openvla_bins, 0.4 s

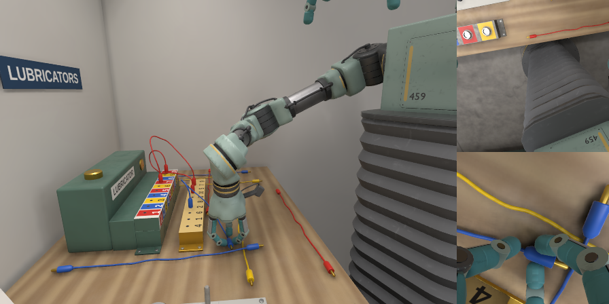R 1 219 665, 4 88 47, -3 47 -88, 19, tips 0 -22 147, 15 2 148, -12 10 146. L 192 -250 443, 3 97 23, -41 -20 89, 142, tips 0 82 147, 71 -41 147, -71 -41 147. Base. Camera 384, -3 -97 -23

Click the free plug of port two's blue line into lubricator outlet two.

128 128 128 127 128 128 37 128 128 128 124 137 125 128 128 128 128 128 128 128 128 128 255 128 128 128 128 128 128 128 128 128 128 128 128
